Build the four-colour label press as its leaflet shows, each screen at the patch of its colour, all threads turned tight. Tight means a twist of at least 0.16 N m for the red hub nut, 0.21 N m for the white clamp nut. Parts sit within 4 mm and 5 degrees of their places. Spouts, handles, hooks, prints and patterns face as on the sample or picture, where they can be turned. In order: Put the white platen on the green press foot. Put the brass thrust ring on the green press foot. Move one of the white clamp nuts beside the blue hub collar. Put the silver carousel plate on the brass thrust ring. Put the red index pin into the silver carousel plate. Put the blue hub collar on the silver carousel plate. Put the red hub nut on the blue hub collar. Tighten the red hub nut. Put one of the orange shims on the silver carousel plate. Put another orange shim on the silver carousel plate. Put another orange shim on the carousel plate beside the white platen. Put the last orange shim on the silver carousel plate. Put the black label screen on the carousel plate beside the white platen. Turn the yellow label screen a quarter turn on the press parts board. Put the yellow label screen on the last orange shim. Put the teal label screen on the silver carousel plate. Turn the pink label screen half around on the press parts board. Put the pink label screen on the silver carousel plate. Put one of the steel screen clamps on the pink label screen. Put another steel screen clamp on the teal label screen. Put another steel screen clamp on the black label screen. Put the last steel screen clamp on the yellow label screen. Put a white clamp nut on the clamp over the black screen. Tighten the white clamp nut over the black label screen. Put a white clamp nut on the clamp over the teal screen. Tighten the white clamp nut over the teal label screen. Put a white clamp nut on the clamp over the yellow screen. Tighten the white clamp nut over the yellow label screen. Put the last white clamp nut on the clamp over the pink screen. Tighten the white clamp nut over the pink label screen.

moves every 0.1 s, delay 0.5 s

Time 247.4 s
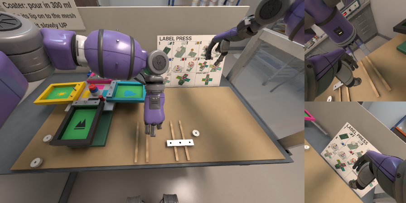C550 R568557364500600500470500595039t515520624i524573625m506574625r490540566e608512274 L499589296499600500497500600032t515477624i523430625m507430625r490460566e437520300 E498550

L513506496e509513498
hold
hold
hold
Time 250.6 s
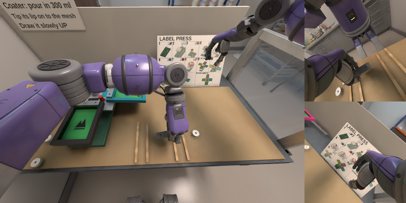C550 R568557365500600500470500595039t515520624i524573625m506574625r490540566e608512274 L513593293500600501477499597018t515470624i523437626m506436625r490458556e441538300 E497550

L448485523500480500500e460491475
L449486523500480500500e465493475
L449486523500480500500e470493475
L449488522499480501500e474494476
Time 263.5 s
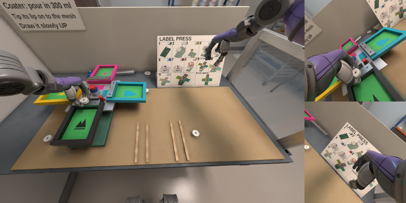C550 R568557365500600500470500595039t515520624i524573625m506574625r490540566e608512274 L428576319499600499488499401024t515474625i525434626m505435625r490457556e374526239 E497550

L500500500500553500500t501487497i498510497m500507497r500501503
L500500500500558500500t501486496i498511497m500508497r500500497e517498546
L500499500500561500500m500508497
L500499501500561500500r500500497
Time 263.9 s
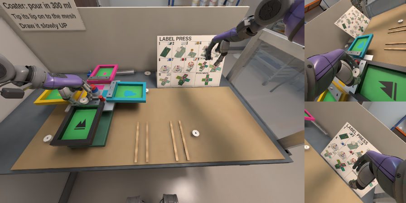C550 R568557365500600500470500595039t515520624i524573625m506574625r490540566e608512274 L428576319500600500430499429024t515473624i524433626m505435626r490457556e374526239 E497550

L500499500500561500500e529498545
L500499500500562500500t502487497i499509498r500499497
L500499500500561501500t502488497m500507498e530491535
L500499500500561501500t501491498i499507498m500505498r500499498e529478529
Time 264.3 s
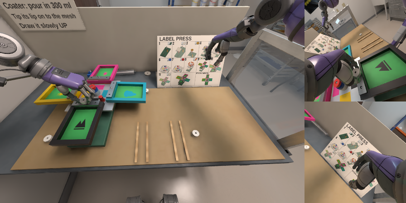C550 R568557365500600500470500595039t515520624i524573625m506574625r490540566e608512274 L428576319500600500400500497022t515472624i524434626m506435625r490459562e378526254 E497550

L500499500500560501500e526469522
Re500500500 L499499500500553500500t500494499i499505499m500503499e521471514
L499499501500531500500t500499500i500501500m500501500
L499499501500504500500t501500500i500499500m500499500r500500501
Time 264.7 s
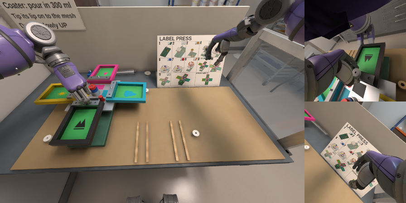C550 R568557364500600500470500595039t515520624i524573625m506574625r490540566e608512274 L428576319501600500434500575022t515472624i524434626m506435625r490459558e390525273 E498550

L499500500501474500500t501501500i500499500
L499501500501453500500t501502500i500498500m500499500e487504488
L499501500500445500500t500503500i500497500m500498500
L500500500500442499500t500503500m500497500e477504476
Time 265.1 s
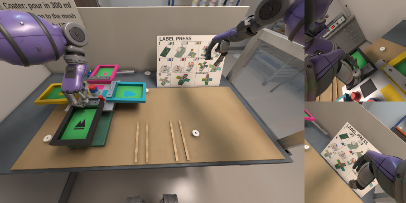C550 R568557364500600500470500595039t515520624i524573625m506574625r490540566e607512274 L428576319500600500514500599023t515472624i525434626m506435625r490458557e400515282 E497550

L500500499500444499500t500501500m500498499
L499499499500443499500i500498500r500501503e471502465
L499500499500443499500i499499500r500501505
L500500499500443499500i499500499m500501500r500501506
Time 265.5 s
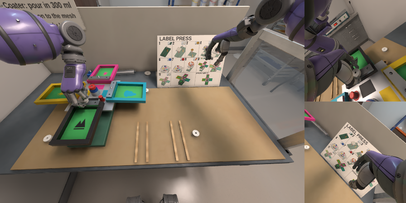C550 R568557365500600500470500595039t515520624i524573625m506574625r490540566e608511274 L428576319500600501489499599027t515474624i525432626m506433626r490458557e399515281 E497550

L500500500501443500500i499501499r500501505e475504453
L500499500501444500500
L501499499501446499500m501500500r500500502
L501500499501450499500
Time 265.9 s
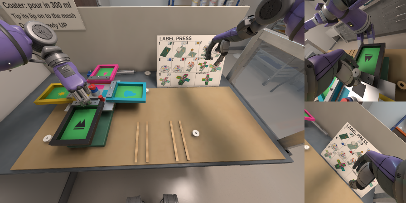C550 R568557364500600500470500595039t515520624i524573625m506574625r490540566e608511274 L428576319499600500419499559031t515476624i525430626m506430625r490458558e388516269 E497550

L501500499501454499500
L501500499500456499500
L501500500500456500500
L501500500500455500500
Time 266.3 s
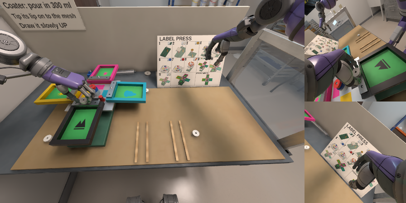C550 R568557365500600500470500595039t515520624i524573625m506574625r490540566e608511274 L428576319499600500402499481031t515476624i524430625m506430625r490460565e378518251 E498550

L501499501501454500500
L500499501501452500500
L500500501501449500500
L500500501500447500500
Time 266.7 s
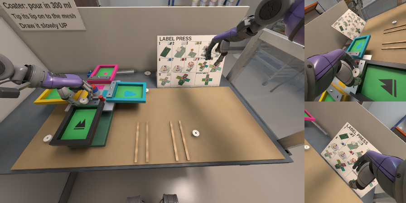C550 R568557365500600500470500595039t515520624i524573625m506574625r490540566e608511274 L428576318500600500436499423031t515476624i524430625m507430625r490460566e374522238 E497550

L501500501500445500500e522480552
L501500501500444500500
L500500501500444501500
L500500500499458501500e527490538
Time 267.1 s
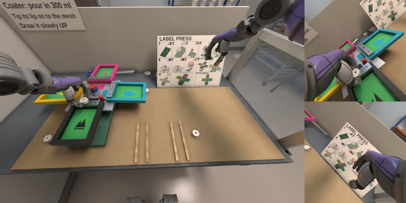C550 R568557365500600500470500595039t515520624i524573625m506574625r490540566e608511274 L428576318500600499497499400031t515476624i524430625m507430625r490460566e374521240 E498550

L500500500499480501500
hold
hold
Lm500501500
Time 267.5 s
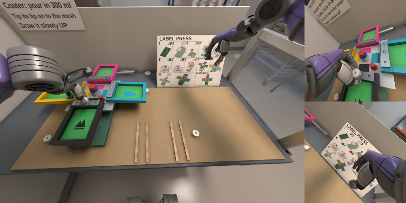C550 R568557364500600500470500595039t515520624i524573625m506574625r490540566e608511274 L429576319501600501568500427031t515476624i524430625m507430625r490460566e382514260 E498550

Lt500495500i500504500m500505500
L500500500500504500500
L500500500500522500500i500504500
L499500500499543500500t500494498m499503498
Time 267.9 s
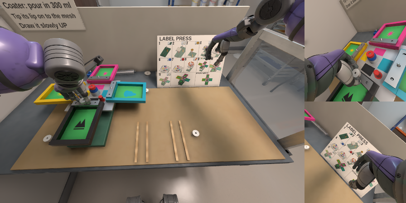C550 R568557365500600500470500595039t515520624i524573625m506574625r490540566e608511274 L428576319500600501590500457031t515476624i524430625m507430625r490460566e389512269 E497550

L499500499500554500500t501482495i499507498m499508497r500500497
L499500499500557500500t502473491i498511497m499512495e471517444
L499500500500556499500t501476492i499510497m500511496r500500497
L499500500500555499500t500478493i499511497m500511496r500500497
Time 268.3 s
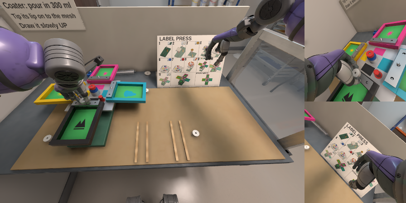C550 R568557364500600500470500595039t515520624i524573625m506574625r490540566e607511274 L428576319500600500589500455026t515474625i524433625m507433626r490460566e389512269 E497550

L499500500501551499500t499480493i499510497r500500497
L499500500500547499500t499483495i498509498m500510497r500500497
L499500500500544499500t499485495i498507498m500508497r500500497
L499500501500544499500t498487496i499507498m500508497
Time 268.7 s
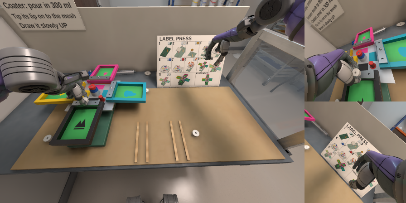C550 R568557365500600500470500595039t515520624i524573625m506574625r490540566e608511274 L428576319500600499540500409021t517471624i523434625m506435625r490459564e378517251 E498550

Re500501500 L499500501500544499500t498489497i499506498m501507498r500499498e503494512
L499500501500546499500
L499499501500549500500r500499498
L500500501500552500500r500499499
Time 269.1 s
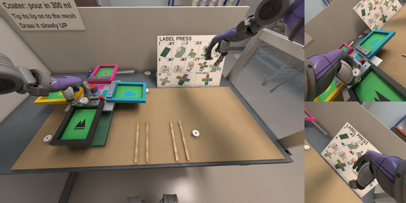C550 R568557365500600500470500595039t515520624i524573625m506574625r490540566e608511274 L428576318499600499467499406021t516471624i524434625m506434625r490459560e373523237 E498550

L500500501499555500500t497489497
L500499501499556500500
L500499501499557500500
L500499501499558500500e529496546
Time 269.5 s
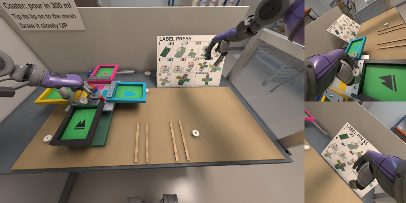C550 R568557365500600500470500595039t515520624i524573625m506574625r490540566e608512274 L428576319500600500417500444022t516471624i524434625m507434626r490459557e374521242 E498550

L501500501499556500500e531491542
L501499501499556501500
L501499501500558501500e529494531
L501499501500557501500
